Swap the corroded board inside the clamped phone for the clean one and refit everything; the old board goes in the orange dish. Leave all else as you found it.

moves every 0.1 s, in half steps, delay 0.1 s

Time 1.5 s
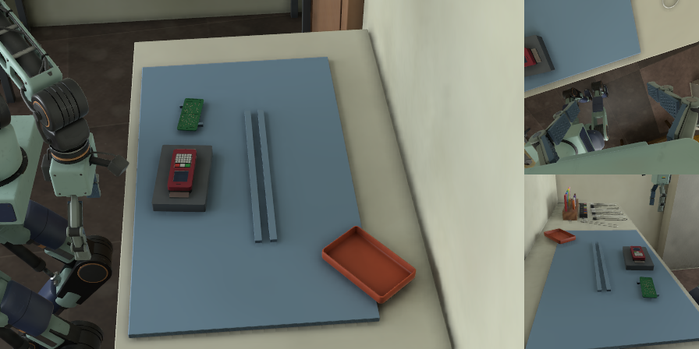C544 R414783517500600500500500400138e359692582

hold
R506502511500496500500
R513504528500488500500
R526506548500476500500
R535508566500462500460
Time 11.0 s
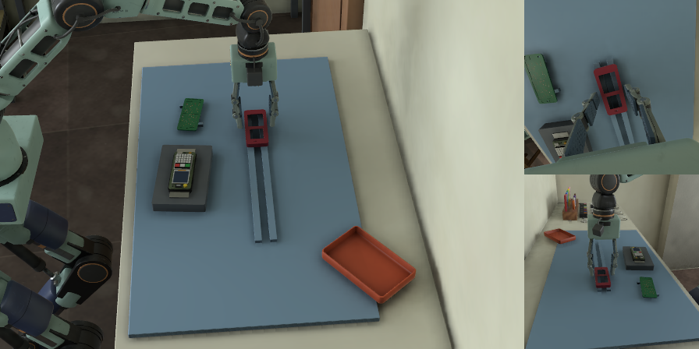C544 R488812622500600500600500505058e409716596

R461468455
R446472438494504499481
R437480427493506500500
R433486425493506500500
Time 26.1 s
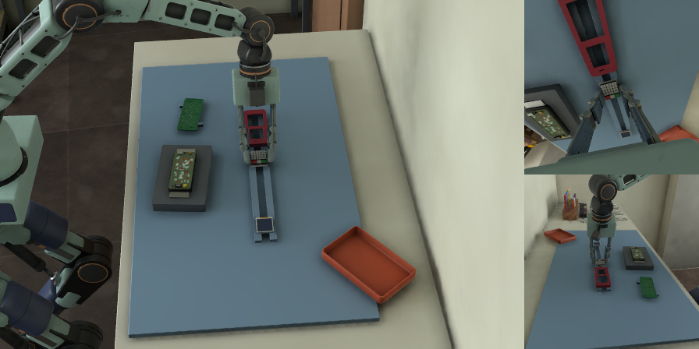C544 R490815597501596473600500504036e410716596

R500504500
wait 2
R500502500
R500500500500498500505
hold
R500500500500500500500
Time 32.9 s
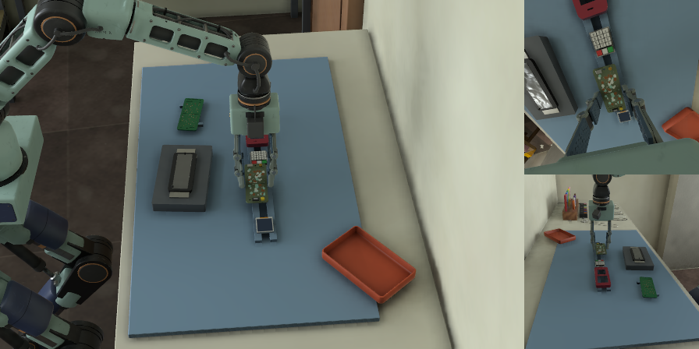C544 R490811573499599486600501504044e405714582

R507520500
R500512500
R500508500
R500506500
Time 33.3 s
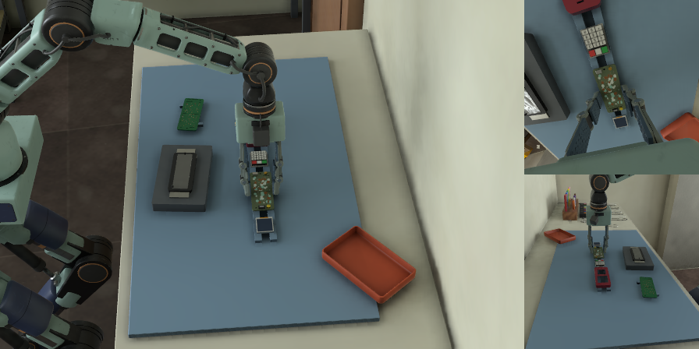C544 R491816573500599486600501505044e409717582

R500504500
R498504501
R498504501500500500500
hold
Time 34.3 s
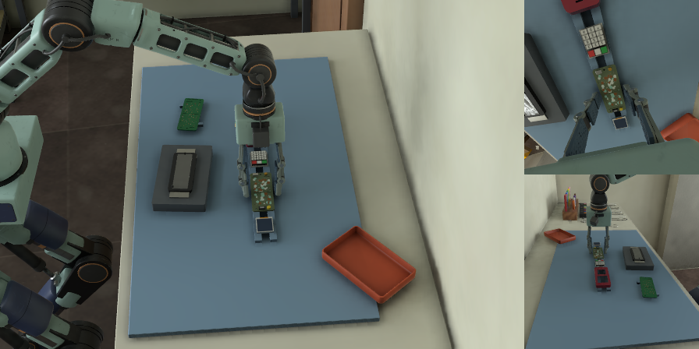C544 R491816573501599486600500505051e409717581

hold
R500496500
R500492500
R500484500
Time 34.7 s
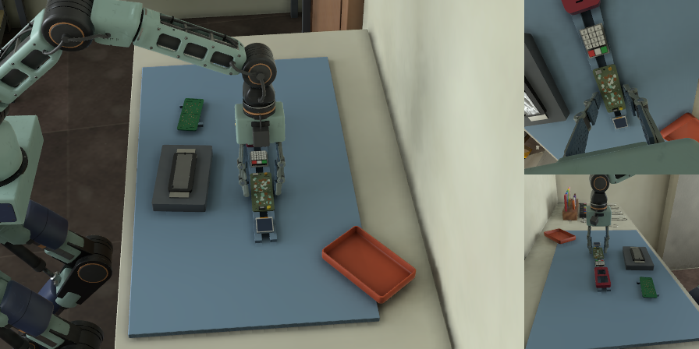C544 R491816573501599486600500505051e408716582

R500478503
R491472514
R480466530500502500500
R464464555500504500500
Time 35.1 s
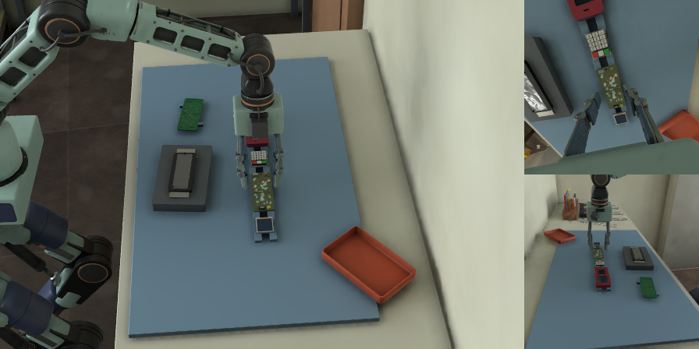C544 R490810575501599486600500505051e407715582

R454472575500506500503
R445480587500506500500
R441486592501508502500
R440492593500508503500
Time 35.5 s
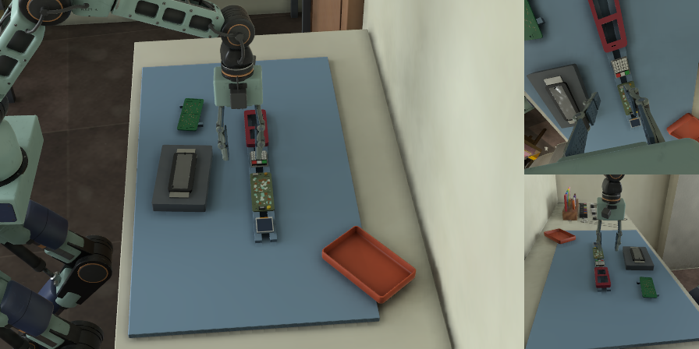C544 R480805592501599486600499500054e398707588

R440496593500506503500
R441500592501506502500
R441504592501508502500
R441508592501508502500
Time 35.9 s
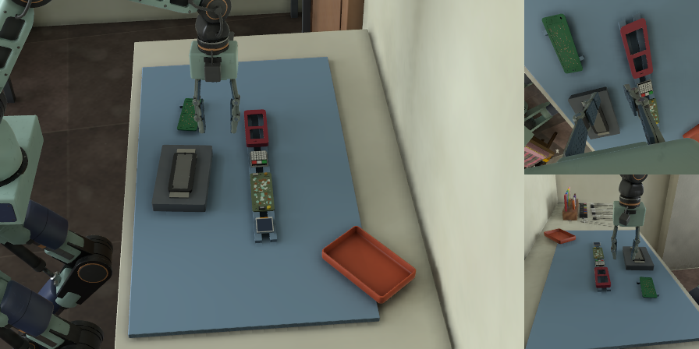C544 R467804612500599486600500495054e391702596

R443512591500506500500
R445520584500506500500
R453526573501506502500
R469528551501504502500
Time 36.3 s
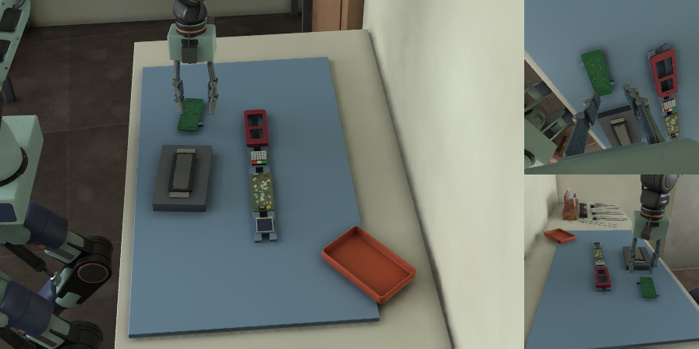C544 R455808631499599485599499490054e387700602

R482526529501504502500
R493518510
hold
R500500500
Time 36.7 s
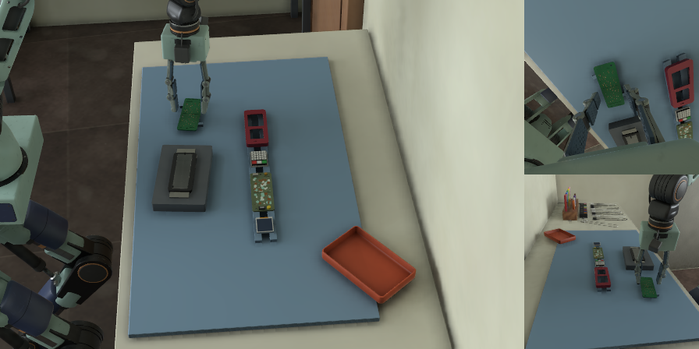C544 R451812637498599486599500487054e388701605

hold
R500500500
R500508500
R501514502
R501514502
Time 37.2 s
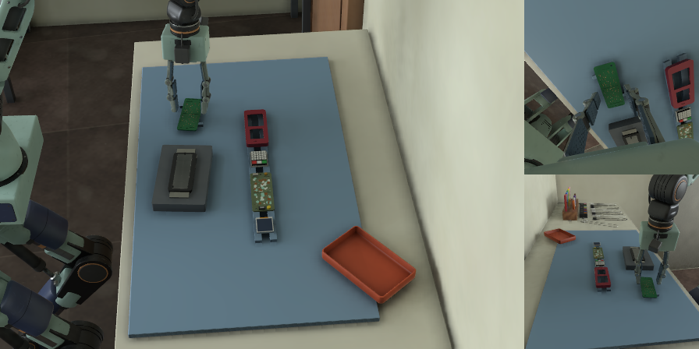C544 R451813637498599486599500487054e388701605

R501510502
R500508500
R500506500
R500504500
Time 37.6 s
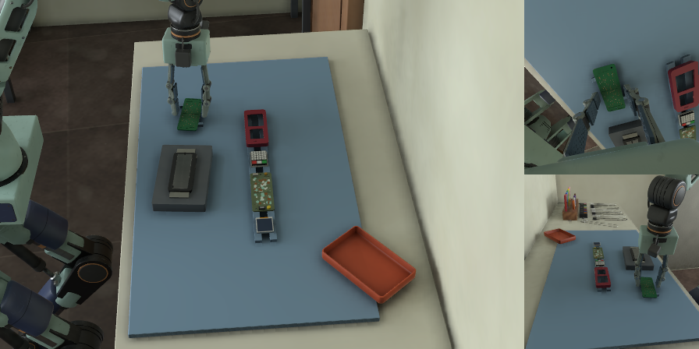C544 R451815637498599486599500487054e389702605

hold
R500502500
R500502500500500500487
R500502500
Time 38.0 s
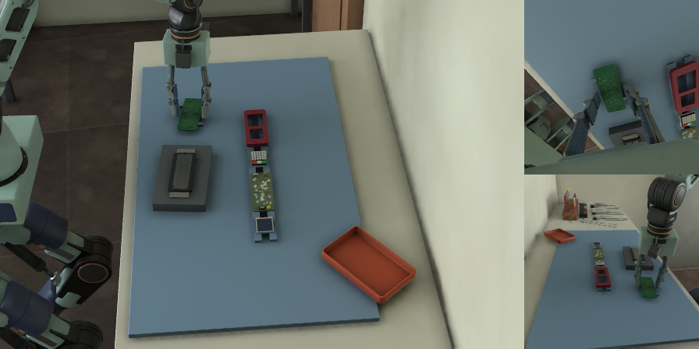C544 R451816637498599486599500487054e390702605

hold
hold
R500500500500500500494
hold
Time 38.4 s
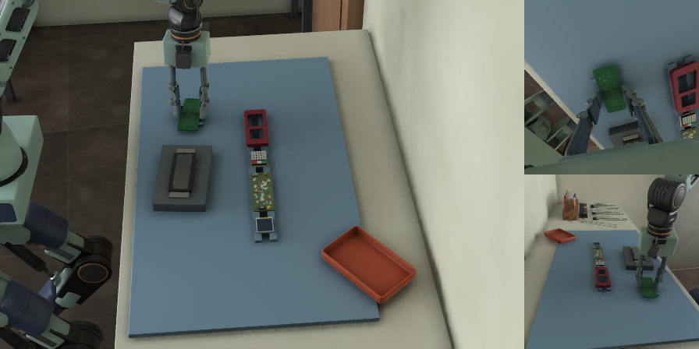C544 R451816637498599486599500487045e390702605

hold
hold
R500496500
R500492500
R500488500
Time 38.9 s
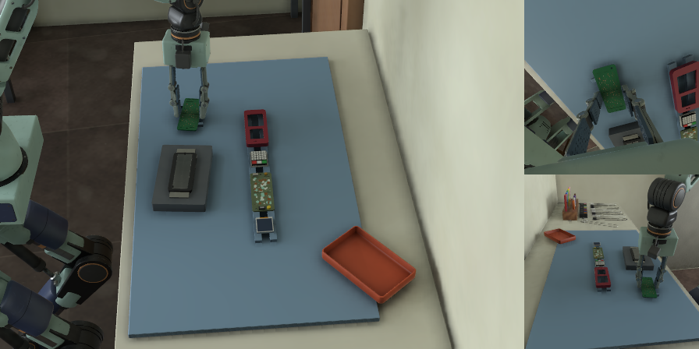C544 R451816637498599486599500487044e390702605

R500484500
R502482499500506500500
R499482496500516500500
R499482488500532500500
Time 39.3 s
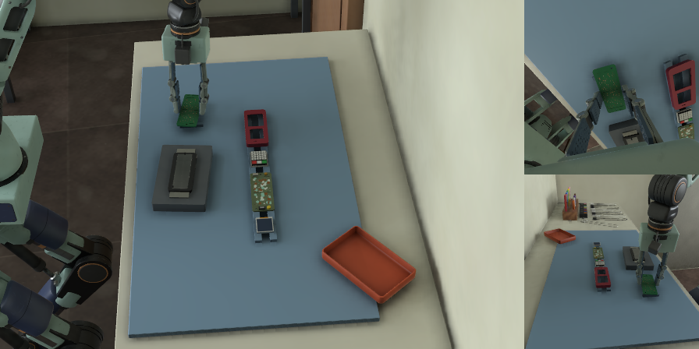C544 R451813637498599486599500486044e388702605

R500480483500546500500
R499480476500560500500
R499482466500570500500
R499484458500574500500
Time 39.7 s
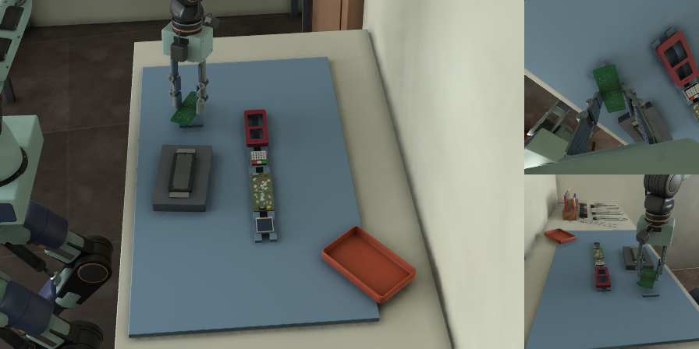C544 R451809633494599488589500454044e387701604

R498486454498574501500
R497490452498574501500
R498492451500576500500
R499492448500576500500
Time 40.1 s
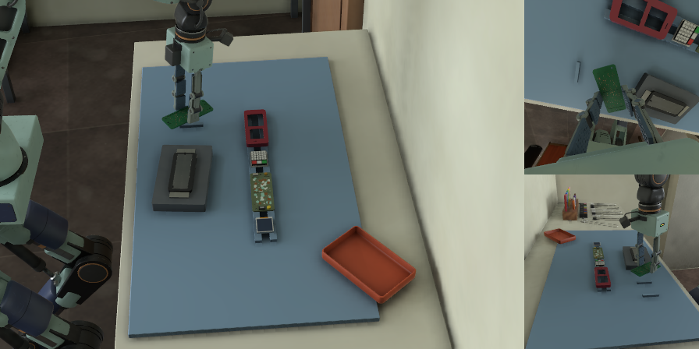C544 R451806624488599493551500414044e384699602

R499492448500576500500
R500496450498576501500
R500496450498576501500
R499498448498576501500
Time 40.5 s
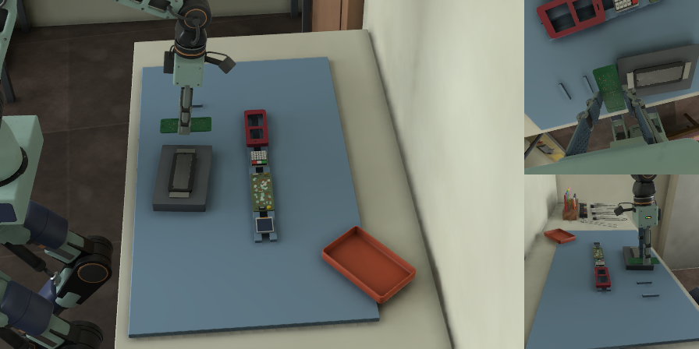C544 R450804613486599501495500400044e382698599

R499498448499576498500
R500500450499576498500
R500500450500574500500
R500502450500576500500
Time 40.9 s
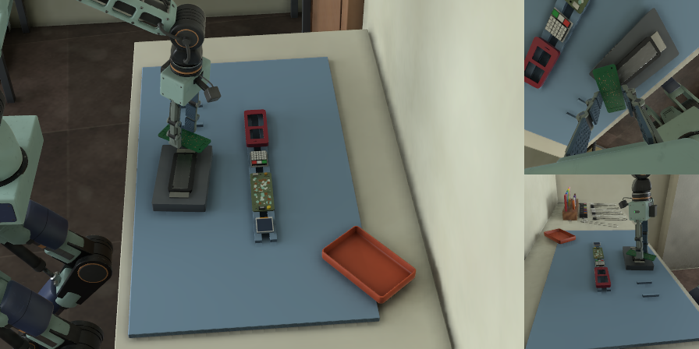C544 R450804602489599508441500419044e379697596

R498504454500574500500
R499506458498574501500
R499506463498572501500
R501508469499562498500
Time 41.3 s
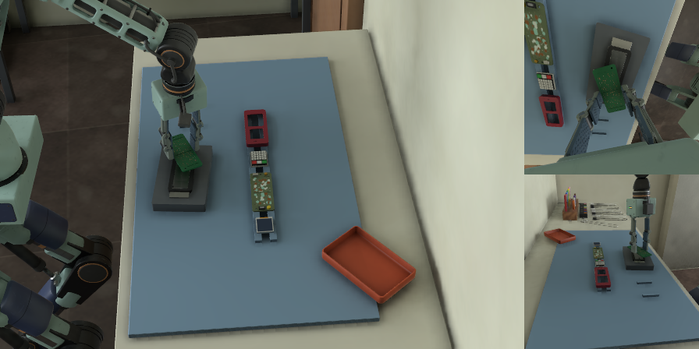C544 R450805591495599513407500463044e376696594

R499508476499550498500
R499508486500534500500
R501506492500520500500
R501504494500508500500
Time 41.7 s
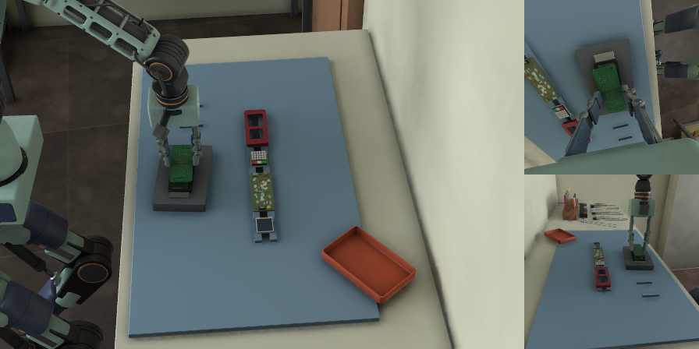C544 R450806586500599514400500502044e374695593

R500502500
hold
R498500501500500500500
R500500500
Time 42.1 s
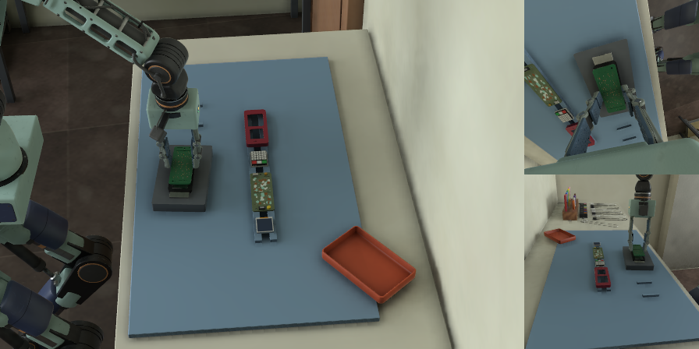C544 R450807585501599514400500505044e374695593

R500506500
R500514500
R500514500500502500500
R500510500
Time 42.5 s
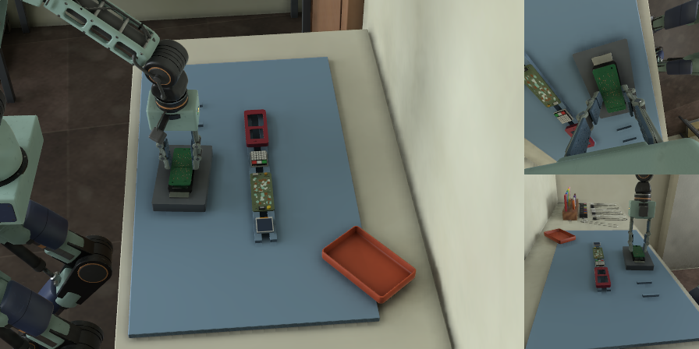C544 R450808585501599514400500506044e375695593

R500508500
R500508500
R500506500
R500504500
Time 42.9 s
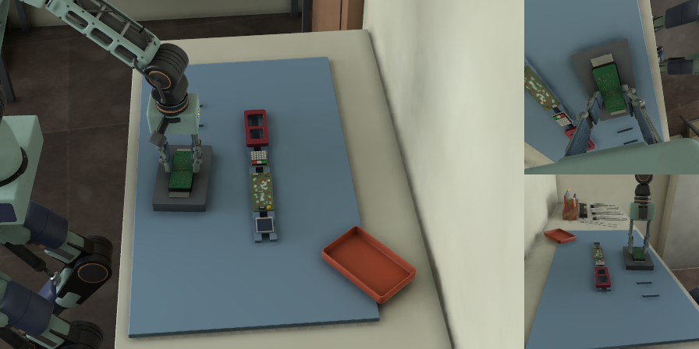C544 R450810585501599514400500506044e376696593

hold
hold
hold
R500500500500500500510
R500500500500500500506
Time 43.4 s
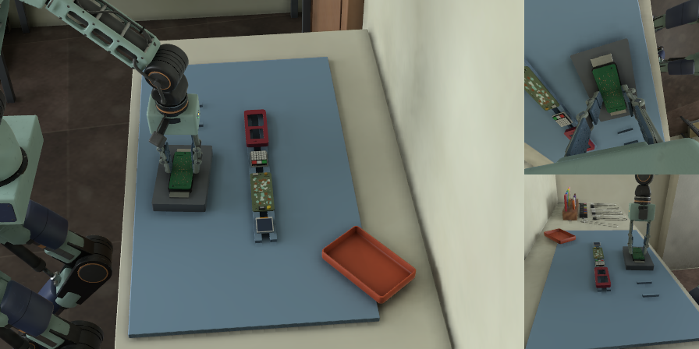C544 R450811585501599514400500506044e376696593

hold
hold
R500498500
R500496500
